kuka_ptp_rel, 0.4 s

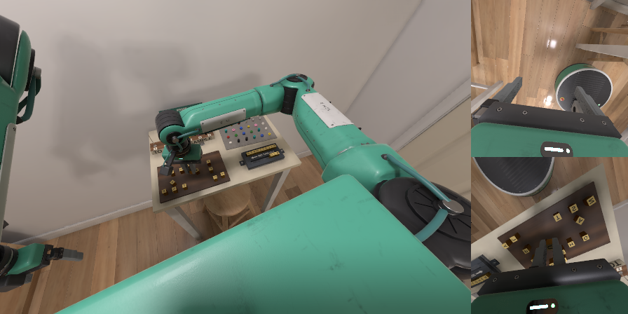R joints 83 21 -91 111 -98 89 -67, 469 -6 71, 0 -1 -100, 39 92 -1, 13. L joints 116 -14 134 135 97 47 66, 344 422 32, 0 0 -100, 0 -100 0, 110. Torso joints 559. Base. Head -24 53. Camera 123 -29 561, 54 -25 -80, -41 -91 0

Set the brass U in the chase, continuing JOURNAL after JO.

R: PTP_REL {A1 -0.85, A2 15.42, A3 1.53, A4 9.62, A5 -0.15, A6 0.45, A7 17.04}
R: GRIP(0.0)
L: PTP_REL {A1 -0.05, A2 0.09, A3 -0.02, A4 -0.06, A5 -0.01, A6 0.02, A7 -0.04}
